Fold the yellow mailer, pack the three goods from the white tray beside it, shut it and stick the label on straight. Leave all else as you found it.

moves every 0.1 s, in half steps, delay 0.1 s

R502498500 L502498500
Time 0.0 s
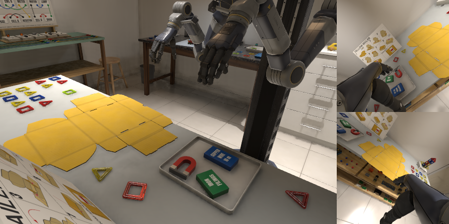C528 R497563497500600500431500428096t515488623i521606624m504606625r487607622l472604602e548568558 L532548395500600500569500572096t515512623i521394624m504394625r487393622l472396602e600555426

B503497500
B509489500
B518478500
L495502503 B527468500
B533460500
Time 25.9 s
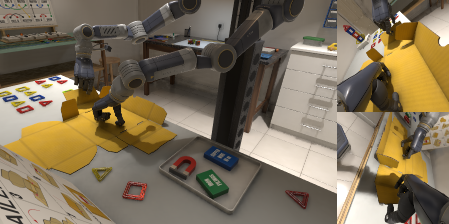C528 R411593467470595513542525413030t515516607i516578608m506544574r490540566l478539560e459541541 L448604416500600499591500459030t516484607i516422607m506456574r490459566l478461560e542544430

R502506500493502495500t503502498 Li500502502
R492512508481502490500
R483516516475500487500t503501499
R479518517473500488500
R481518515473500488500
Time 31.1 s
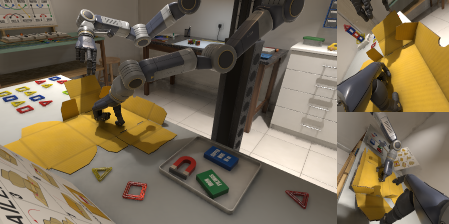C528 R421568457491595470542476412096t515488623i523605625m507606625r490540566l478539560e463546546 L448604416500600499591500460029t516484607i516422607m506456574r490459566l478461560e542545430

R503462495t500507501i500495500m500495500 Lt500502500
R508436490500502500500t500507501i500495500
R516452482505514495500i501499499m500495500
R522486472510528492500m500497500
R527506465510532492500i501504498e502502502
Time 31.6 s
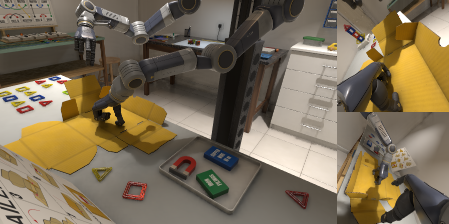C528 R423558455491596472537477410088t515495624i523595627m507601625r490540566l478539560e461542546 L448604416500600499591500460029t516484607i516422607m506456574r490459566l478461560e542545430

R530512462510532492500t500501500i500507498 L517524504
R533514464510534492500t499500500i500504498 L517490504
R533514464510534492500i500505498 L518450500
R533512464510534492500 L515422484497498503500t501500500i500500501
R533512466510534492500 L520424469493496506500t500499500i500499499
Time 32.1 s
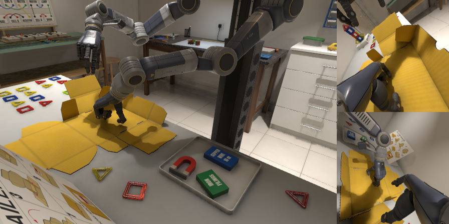C528 R430562446493599485505485401088t515495624i523596627m507599625r490540566l478539560e461543544 L450600416502600499591498459030t516485607i516424609m506456574r490459566l478461560e544547430

R532516468510532492500 L527448447491492506500
R528522471510532492500 L532466425488490509500
R524534472510528492500 L536474416486490511500i500499499
R521548477507520494500e503508477 L536476416486488511500
R515570486503510497500e514522491 L536478416484488512500
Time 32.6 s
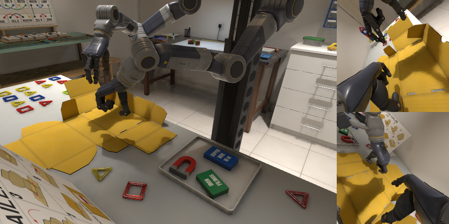C528 R438568438499600497474496403088t515495624i523596627m507599625r490540566l478539560e460544536 L457586400494599489594502466029t516484607i516423608m506456574r490459566l478461560e551552425

R509588494e526536498 L534486423484488512500
R506598499t501500500e531542501 L526512441490492508500
R502596502e529538502 L518540461493496506500
R502576502e523528501 L510570481
R502552500 L505582495498498500500
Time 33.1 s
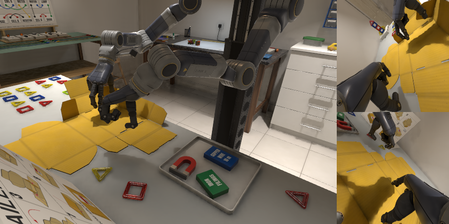C528 R440592436500600499470499405088t515495624i523596627m507599625r490540566l478539560e467553536 L464587381487597477596507474030t516484607i516422607m506456574r490459566l478461560e558556422

R502536500 L502554502
R502530502 L503516503
R503528503i501505498
R503540503t500501501i501506497
R503542503t500502501i501507496
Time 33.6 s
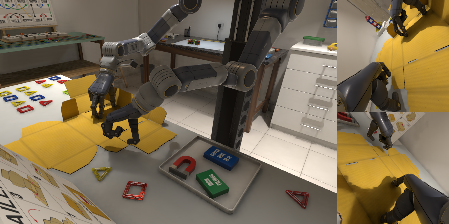C528 R440600435499600498470498405089t515494624i523596627m506598625r490540566l478539560e469555536 L464599380487596476596507475030t516484607i516422607m506456574r490459566l478461560e560558424

Ri501508495 L496502499
Ri500505497
Rt500506501i500499500m500501501
Rt500511502i499494503m500499502r500501498l501500498
Rt500509502m500500502r500500497
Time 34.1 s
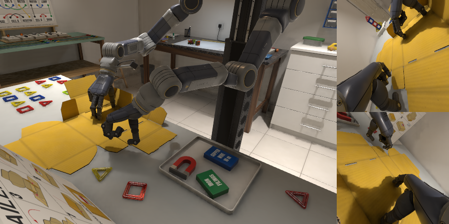C528 R440600434499600498470498405093t515491624i524603624m506596624r490540566l478539560e469555534 L464599380487596476596507475030t516484607i516422607m506456574r490459566l478461560e559558424

Rt501508501i500497501l501500497
Rt500507501m500501501r500500497 L496500499
Rt500506501i500501500r500501499l500501499
L496500501
Rr500500501l500500501
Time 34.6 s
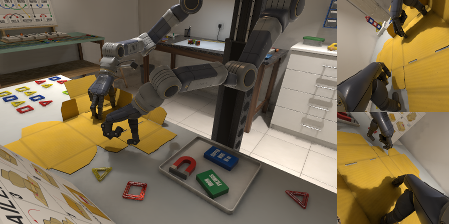C528 R440600434499600498470498405091t515491623i524599626m506596624r490541562l479540556e469555535 L464599380487596477596507475030t516484607i516422607m506456574r490459566l478461560e559558423

Rt501505502m500502502
Rr500500501 L498512500
Rl500500501 L495530503
Rr500500501 L490534508
Rt500507501i500499500m500501501 L483518514
Rt500509501m500500501r500500499l500500499 L481498515499500496500
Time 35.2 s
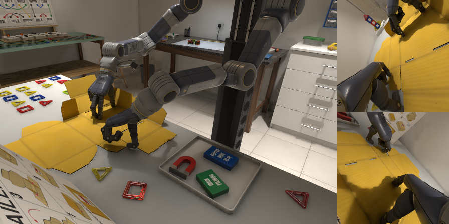C528 R440600434499600498470498405091t515491624i523599626m506596624r490541564l479539558e469555535 L463604381487596477596507475030t516484607i516422607m506456574r490459566l478461560e559558424

Ri500498500r500500497l501500498 L488484509497500488500
Ri500499500 L488476509496500482500
Rt501508502m501501502r500501498l500501498 L486474511495500479500t501497498
Rt501507502i500501500 L484476512495500479500
Rr500500501l500500501 L483478514495500479500t502496498
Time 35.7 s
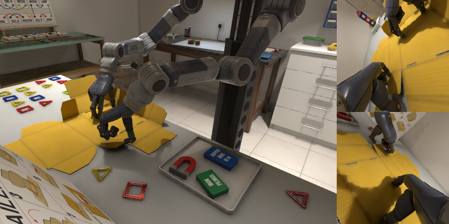C528 R440600434499600498470498405091t514491623i523598626m506596624r490541562l479540556e469555535 L461600383498596474597495475032t515486608i516422607m506456574r490459566l478461560e553552423

Rt501506501m500502501 L479480517495500479500t502496497
L477482517496500480500
Rr500500501l500500501 L481488517496500484500
Rt501505501r500500501 Lt502496498
Rr500500502l500500501 L494506508500498498500t502497498
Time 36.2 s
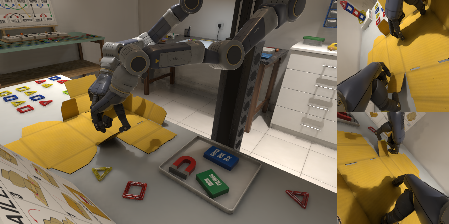C528 R440600434499600498470498405091t514491623i523599626m506596624r490541563l479540557e469555534 L459594385516594469594476475030t515484607i516422607m506456574r490459566l478461560e543540422

L495508505
hold
R502540510500500498500
Rl501500501 L498510502501500506500
L508514492506500519500t503498499
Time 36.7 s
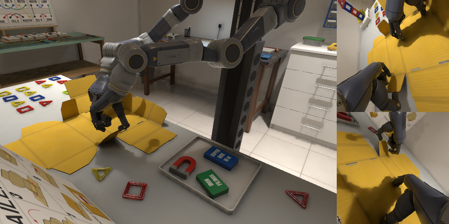C528 R440600434499600498469498405092t514491623i523599626m506597624r490541564l478540558e469555534 L458593385516594469594476475029t516483607i516422607m506456574r490459566l478461560e543539422

L519520485508500527500t502499499
L521520483509500529500
L517518486509500529500
L514520489509500529500t500502500
L510526492509500529500t499502501
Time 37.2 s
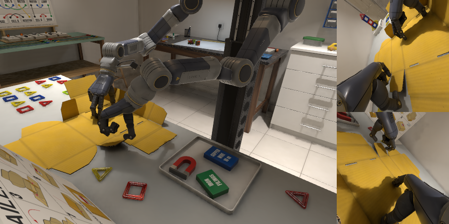C528 R440600434499600498470498405092t514491623i523599626m506597624r490541565l479540559e469555535 L462597382491597476596502474027t518481606i516422607m506456574r490459566l478461560e555554423

L505530495507498529500t498502501
L500524500505498521500
L491512506502500510500
L480502513
L472494523500500502500
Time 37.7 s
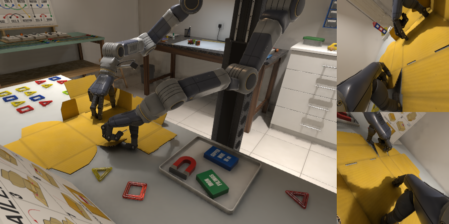C528 R440600434499600498470498405092t514491623i523599626m506597624r490541565l479540559e469555535 L462602382474594480594521475029t516484607i516422607m506456574r490459566l478461560e562561426

L473482525
L474470522501500504500
L472462523501500506500
L470462523
L467468526502500502500
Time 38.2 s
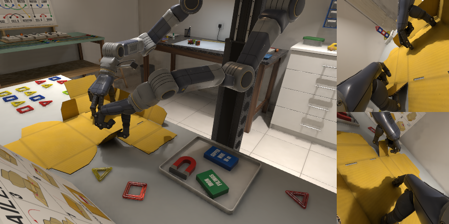C528 R440600434499600498470498405092t514491623i523599626m506596624r490541565l479540559e469555535 L454595388470594481594525475030t516484607i516422607m506456574r490459566l478461560e559560427

L462476531500500502500
L460490534500500502500
L458502534
L460514532
L464524531t501500499
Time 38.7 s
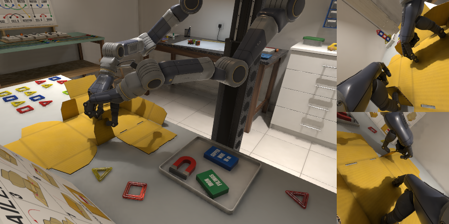C528 R440600434499600498470498405092t514491623i523599626m506596624r490541565l479540559e469555534 L444591397469593482593526475030t515484607i516422607m506456574r490459566l478461560e553556429

L469534527
L474538520
L482532512
hold
L505490495
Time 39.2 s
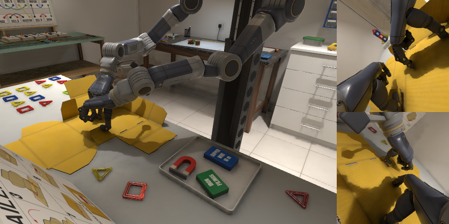C528 R440600434499600498470498405092t515491623i523599626m506596624r490541565l479540559e469555534 L437599402469593482593526475029t516483607i516422607m506456574r490459566l478461560e548552431

L521462483t500501500
L533450472
L539452465
L541452464
L538448467
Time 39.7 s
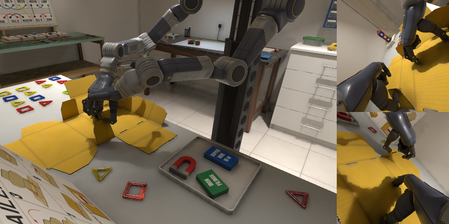C528 R440600434499600498470498405092t514491623i523599626m506596624r490541565l479540559e469555535 L445588396469593481593527475030t516484607i516422607m506456574r490459566l478461560e553556429

L525458476
L510480490
hold
L498502500
hold
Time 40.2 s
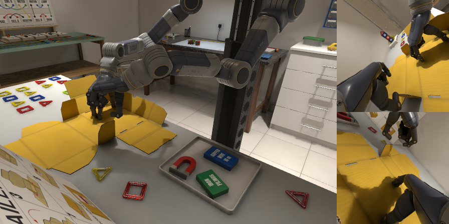C528 R440600434499600498470498405092t514491623i523599626m506596624r490541565l479540559e469555535 L450581391469593482593526475030t516484607i516422607m506456574r490459566l478461560e555557427

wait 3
L498502500
hold
hold
Lt500501501i500498501m500500501
L498502500t501509509i500489504m499496513r500501505l501500501
Lt501525513i501467506m498473535r498491529l501502514
Lt500539506i503457500m498436538r495456548l497480540
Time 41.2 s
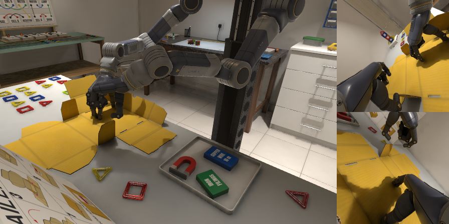C528 R440600434499600498470498405092t514491623i523599626m506596624r490541565l479540559e469555535 L450581391469593482593526475039t517489612i516415611m506455582r490460569l479461560e555557427

Lt498542491i505462494m499422520r496421536l492438539
Lt496529487m500442501r497421510l489416510
Lt498514491r502450491l491434486
Lm500489495r502481491l498469480
Lt501503497i501499500r502493496l501492492
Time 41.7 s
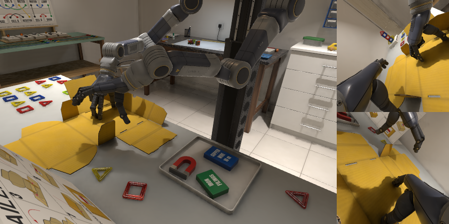C528 R440600434499600498470498405092t514491623i523599626m506596624r490541565l479540559e469555535 L450581391469593482593526475096t514535608i520371607m504374610r486374607l468380589e555557427

L496500501506492499500l502497496
L494498501516476498500
L493496504522464499500
L493496504524462499500
L493496504526462498500
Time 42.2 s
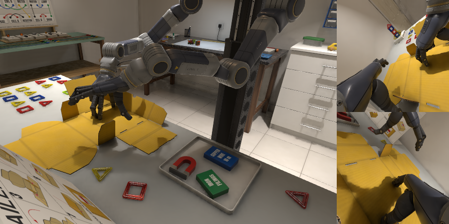C528 R440600434499600498470498405092t514491623i523599626m506597624r490541565l479540559e469555535 L449580392473595488596527498096t515537606i521370607m504370608r488369605l470376585e555557429

L493494504527460500500
L492494502525460501500
L492496502524462499500
L493496504526462498500
L493498504526462498500
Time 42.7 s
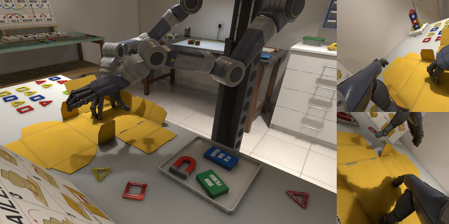C528 R440600434499600498470498405092t514491623i523599626m506596624r490541565l479540559e469555534 L448579393475597503589522540096t515537606i521370607m504370608r488369605l470376585e552557433

L493496504524462499500
L493494504524462499500
L495498503526462498500
L494498501526462498500
L495498503524462499500
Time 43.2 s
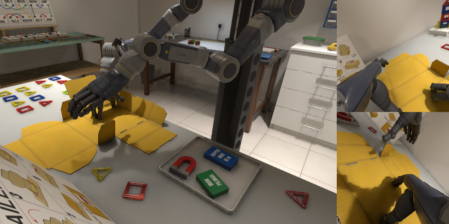C528 R440600434499600498470498405092t514491623i523599626m506596624r490541565l479540559e469555534 L447577395472594517568507573096t515537606i521370607m504370608r488369605l470376585e547554436

L495500503524462499500
L495500503524462499500
L496500501524462499500
L497500503526462498500
L497502503526462498500
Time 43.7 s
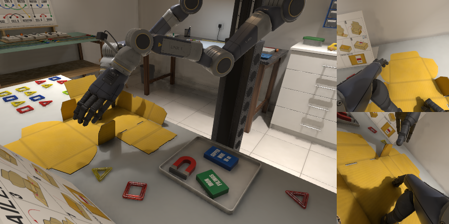C528 R440600434499600498470498405092t514491623i523599626m506596624r490541565l479540559e469555535 L445577396464589528537486592096t515537606i521370607m504370608r488369605l470376584e543549438

L496502501524462499500
L496504501524462499500
L497514503520472500500
L494532508510486500500
L493550506
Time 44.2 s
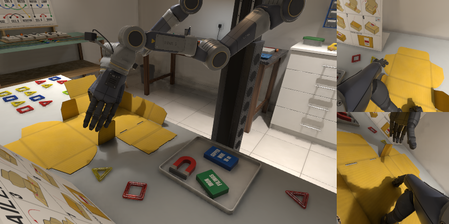C528 R440600434499600498470498405092t514491623i523599626m506597624r490541565l479540559e469555535 L444579397455583534507466594096t515537606i521370607m504370608r488369605l470376584e538544439

L497562503
L503552505
L512524516
L517504523
L520500524
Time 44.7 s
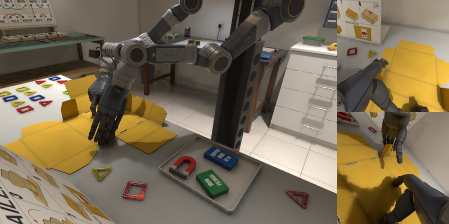C528 R440600434499600498470498405092t515491623i523599626m506596624r490541565l479540559e469555535 L446589400455583533506466594096t515537606i521370607m504370608r488369605l470376584e541548440

L517498523498502502500
L515492523497502507500
L518490525495502507500
L518490527494502510500i497502501m500501501
L519492529496502509500
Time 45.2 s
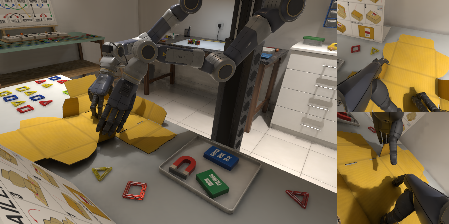C528 R440600434499600498470498405092t515491623i523599626m506596624r490541565l479540559e469555535 L451587406451581531509469595096t515537606i525368606m504368607r488369605l470376584e547557446

L519496529496502511500i495503502m501503502
L519500531496504511500i494503502
L521506530496504511500m501506503
L521510530498506509500i493504502
L521514530497508507500i492504502m502508504
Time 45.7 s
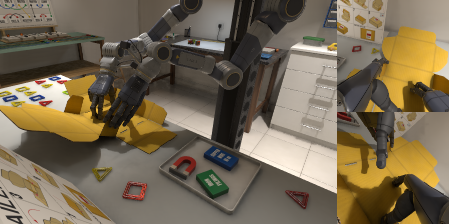C528 R440600434499600498470498405092t514491623i523599626m506596624r490541565l479540559e469555535 L456585412443577529517477596096t515537606i525369606m503365606r488369605l470376584e557566451

L516516525499508504500i491504502m502509505
L507514515i491503502m502510505
Li490503502m502512506
Li490502501
Li490502500m503513506
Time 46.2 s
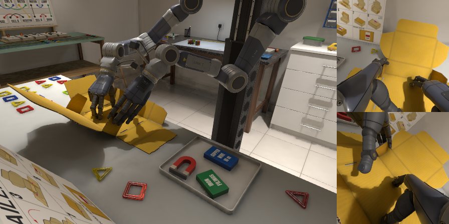C528 R440600434499600498470498405092t514491623i523599626m506596624r490541565l479540559e469555534 L459585416441576528522481596096t515537606i524371608m503365606r488369605l470376584e564570453

L504516509505502497500i490502500m503514506
L514518517503510497500i489501500
L521520522503514497500i489500499m504515507
L521522522504516499500m504516507
L521524522502518500500
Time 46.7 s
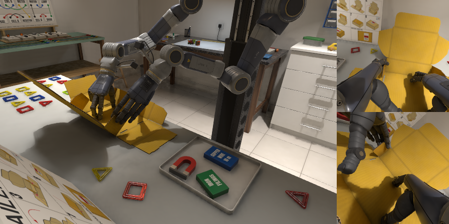C528 R440600434499600498470498405092t514491623i523599626m506597624r490541565l479540559e469555534 L463585418443577530529484594096t515537606i522373609m502366606r488369605l470376584e567572453

L519526522503520497500i490498497m505517508
L519528520503522497500m506518508
L518528518506522499500i491496496m507520509
L517530521508520498500i491495495m507521509
L517532519507520496500i491494494m508522510
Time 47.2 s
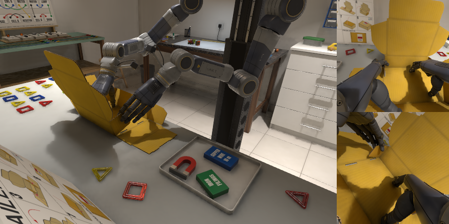C528 R440600434499600498470498405092t514492623i523599626m506597624r490541565l479540559e469555534 L469588422448577536545488589096t515537606i521375610m501365605r488369605l470376584e575575453

L512530516509516496500i491493493m508523510
Li491492492m509524510
L495520507509506496500i491490492m509525511
Li491489490m510526511
Li491488489m510527511
Li490488489m511528512
